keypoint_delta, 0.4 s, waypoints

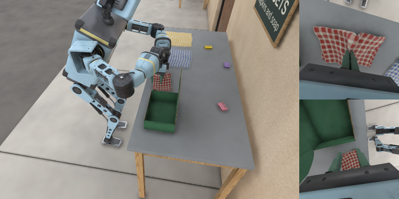R 43 828 984, 0 100 1, -98 0 17, 44. L 90 923 1150, 0 100 0, 16 0 99, 2. Base. Camera 973, 0 71 70, 100 0 0

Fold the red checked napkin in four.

R500500500 L500455495499501496501501505 B500500500
